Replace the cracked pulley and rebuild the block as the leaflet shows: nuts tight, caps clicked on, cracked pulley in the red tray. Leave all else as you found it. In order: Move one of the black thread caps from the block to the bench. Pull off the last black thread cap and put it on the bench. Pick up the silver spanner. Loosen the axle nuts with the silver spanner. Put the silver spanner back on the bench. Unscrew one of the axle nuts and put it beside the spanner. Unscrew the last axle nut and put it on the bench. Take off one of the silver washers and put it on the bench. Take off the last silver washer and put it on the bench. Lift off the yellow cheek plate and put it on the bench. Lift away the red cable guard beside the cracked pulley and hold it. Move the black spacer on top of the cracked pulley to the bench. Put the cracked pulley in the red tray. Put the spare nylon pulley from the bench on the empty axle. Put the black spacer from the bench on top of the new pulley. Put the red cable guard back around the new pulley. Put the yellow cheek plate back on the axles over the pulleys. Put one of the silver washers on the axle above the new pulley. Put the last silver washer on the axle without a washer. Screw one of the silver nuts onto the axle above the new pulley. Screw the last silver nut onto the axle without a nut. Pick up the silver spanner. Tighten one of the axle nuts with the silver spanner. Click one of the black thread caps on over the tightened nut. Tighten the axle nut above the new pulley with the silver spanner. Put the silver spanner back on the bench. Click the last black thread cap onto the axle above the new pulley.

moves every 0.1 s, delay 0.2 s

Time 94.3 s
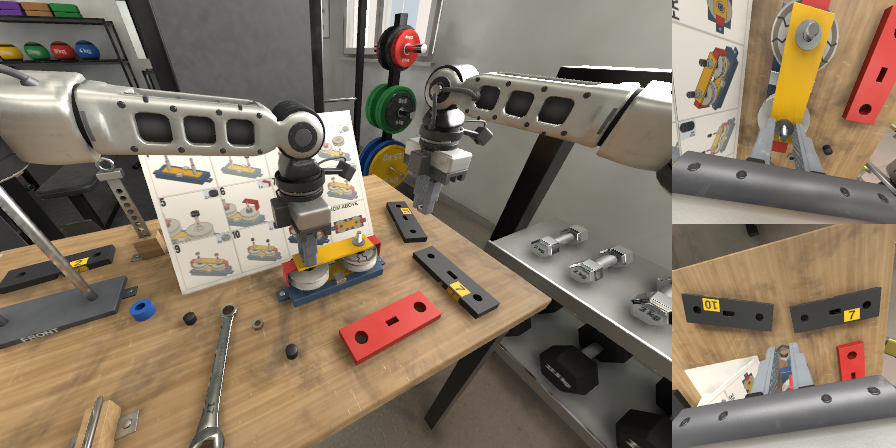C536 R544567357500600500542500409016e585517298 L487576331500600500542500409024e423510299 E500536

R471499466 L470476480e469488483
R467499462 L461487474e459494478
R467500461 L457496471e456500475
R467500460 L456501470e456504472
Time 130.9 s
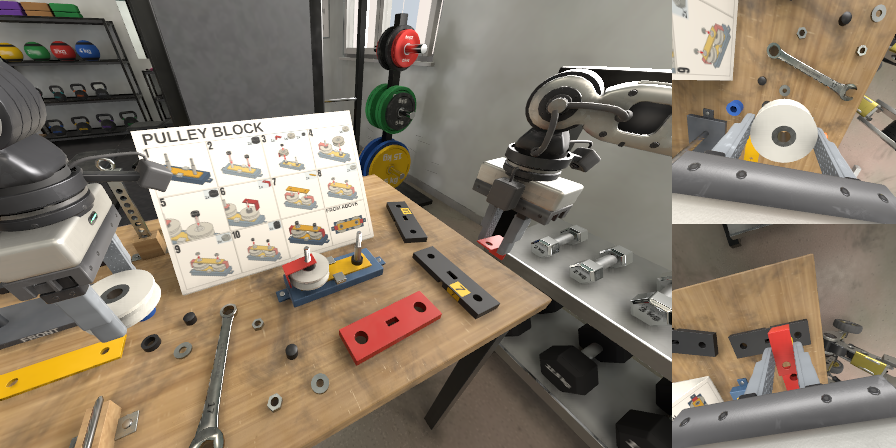C536 R565567329500600500542500409025e613519275 L439562299500600499542499409075e379533269 E500536

L547499529e537481536
L547500529e539483532
L547500530
L548500530
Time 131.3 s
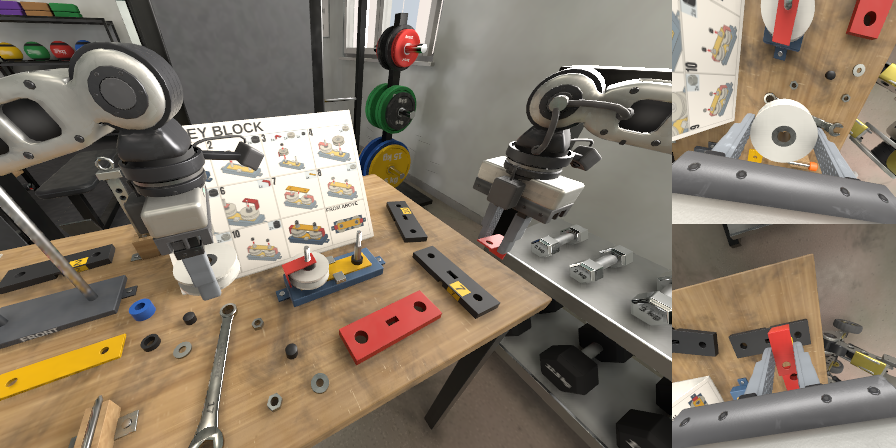C536 R565567329500600500542500409025e613519275 L459562311499600499542499409075e394525287 E500536

L547499529
L547499529
L547500530
L547500530e552495512
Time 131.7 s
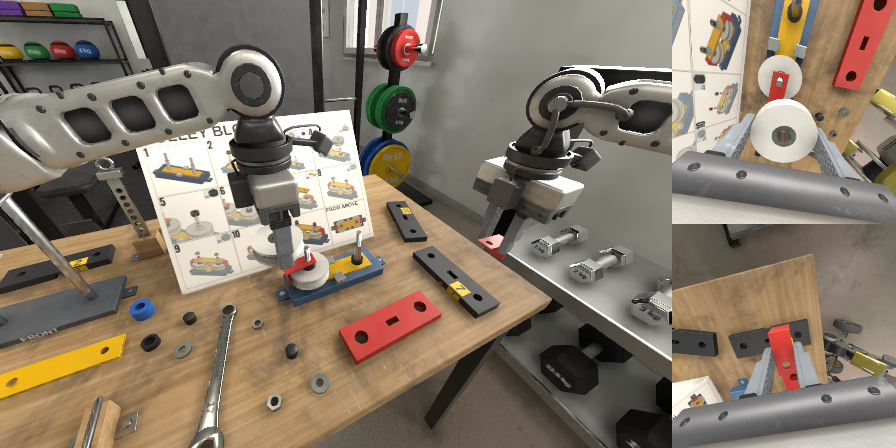C536 R565567329500600500542500409025e613519275 L483562325499600499542499409075e420521302 E500536

L545502529e552497508
L542504526e549500504
L531510520e536504501
L519516514
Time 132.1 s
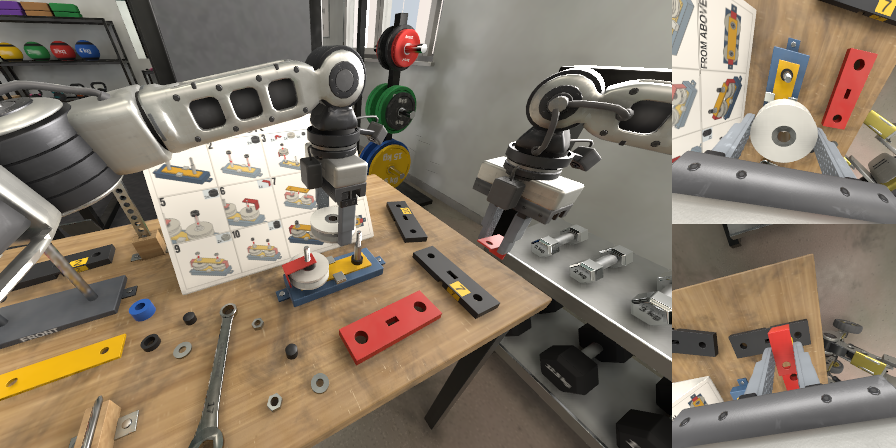C536 R565567329500600500542500409025e613519275 L501562336499600499542499409075e437520305 E500536

L508523508
L502527503
L500527501
L499524500
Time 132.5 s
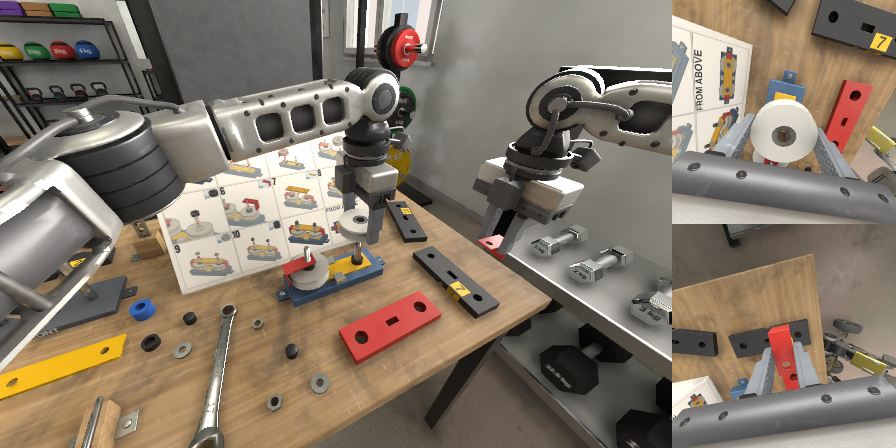C536 R565567329500600500542500409025e613519275 L511569342500600499542500409075e449523306 E500536

L500514500
L500504500
hold
hold
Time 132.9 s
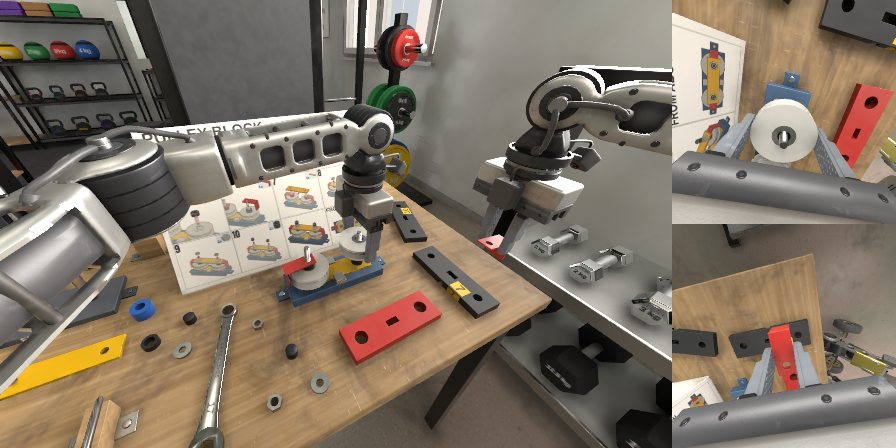C536 R565567329500600500542500409025e613519275 L511579342500600500542500409075e448529306 E500536

L500507500
L500514500
L500516500
L500512500
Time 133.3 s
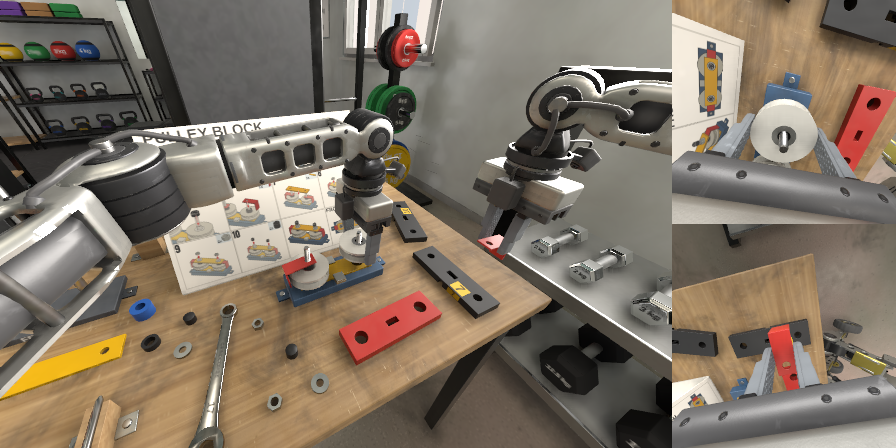C536 R565567329500600500542500409025e613519275 L511582342500600500542500409075e448530306 E500536

L500507500
L500502500501500500515
L500500500
L500500500500500500500
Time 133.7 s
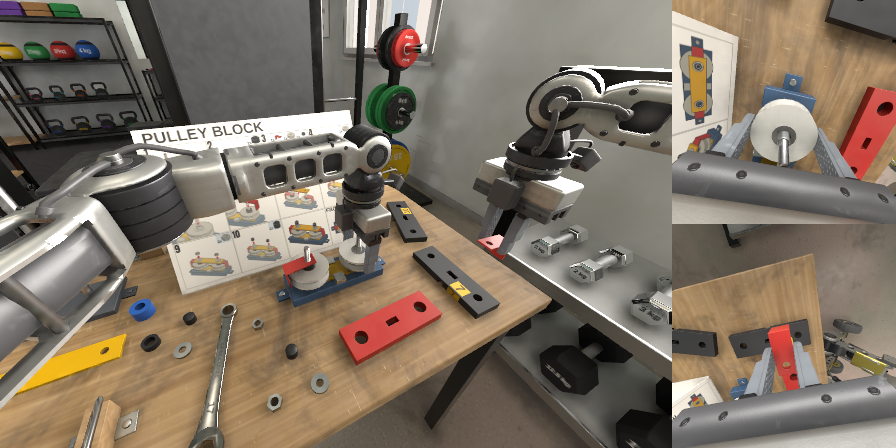C536 R565567329500600500542500409025e613519275 L511586342500600500542500409077e448533307 E500536

hold
L500498499
L500488500e499491499
L500476500e501484499
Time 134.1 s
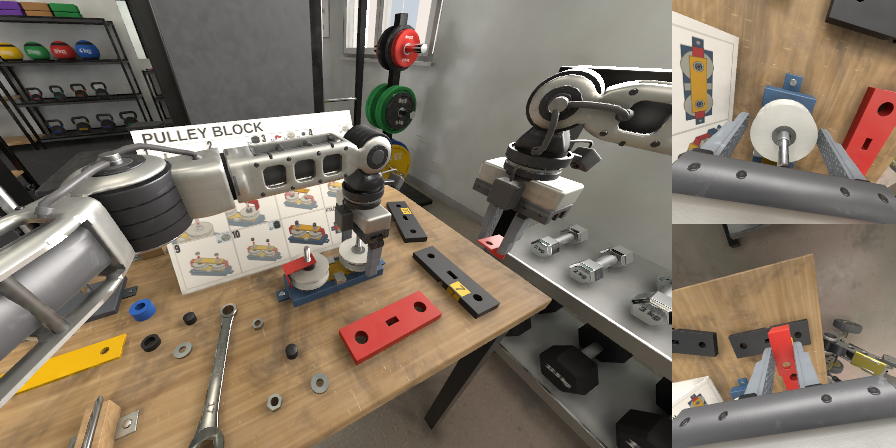C536 R565567329500600500542500409025e613519275 L511586342500600500542500409090e448533307 E500536

L500462500e502479498
L497454499500500500460e501478498
L484461492500500500460e484479498
L468474485500500500460
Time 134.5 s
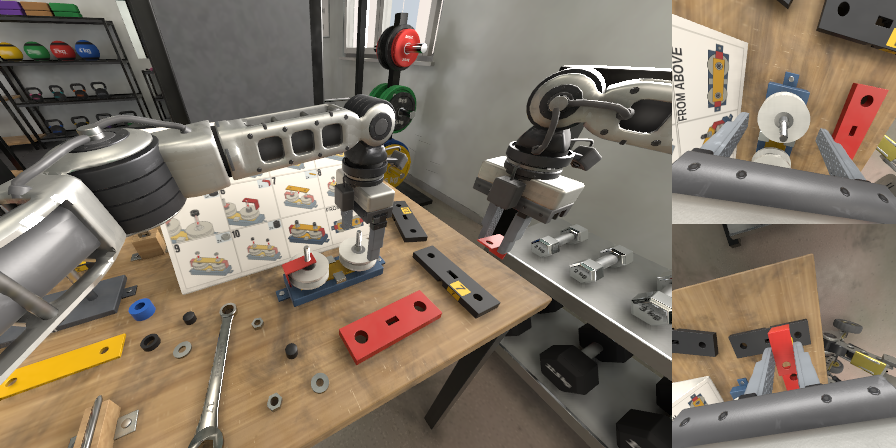C536 R565567329500600500542500409025e613519275 L510573342500600500542500409090e448527306 E500536

L458487481500500500482
L454496478
L453500477
L452500477
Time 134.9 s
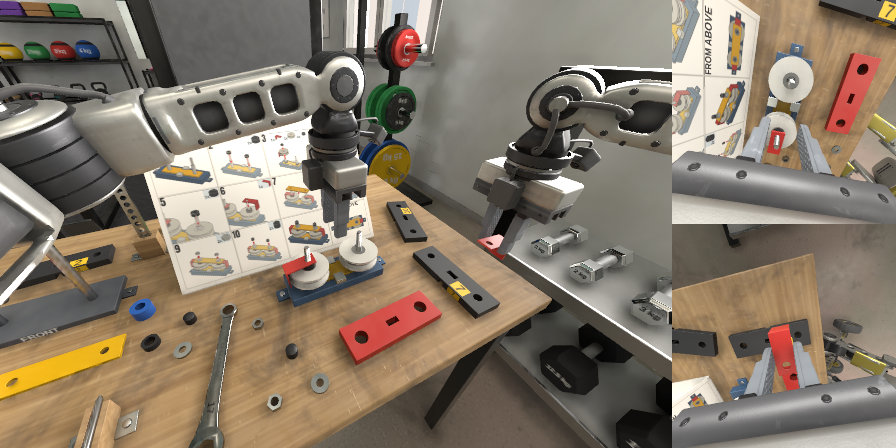C536 R565567329500600500542500409025e613519275 L496563335500600501542501409037e435520305 E500536

L452501477
L452502477e453502478
L453502477
L453501477
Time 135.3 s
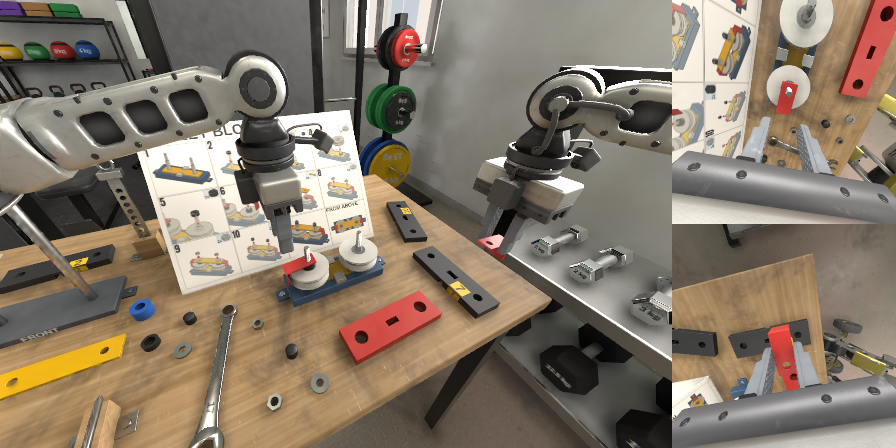C536 R565567329500600500542500409025e613519275 L476563326500600501542501409037e413522299 E500536

L452503477
L452505477
L453508477
L454511478
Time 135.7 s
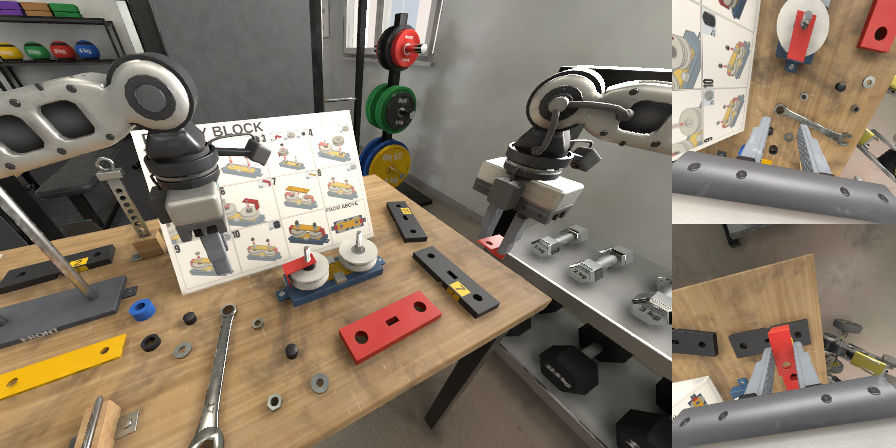C536 R565567329500600500542500409025e613519275 L455564316500600501542501409037e394524287 E500536

L456517479
L460523481
L469528485499500500500
L479530489
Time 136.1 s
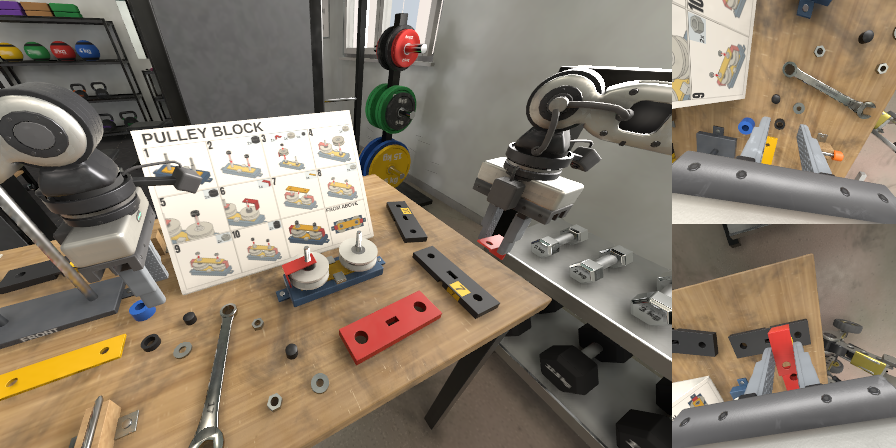C536 R565567329500600500542500409025e613519275 L433571306500600501542500409037e376531264 E500536

L489526494
L495518498
L499510500
L500503500
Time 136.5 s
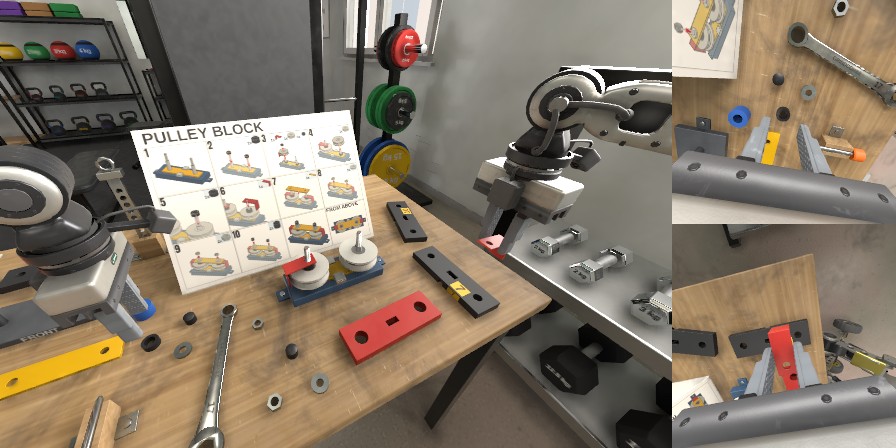C536 R565567329500600500542500409025e613519275 L427582303500600500542500409037e373534256 E500536

hold
hold
hold
L499513500
L499526500
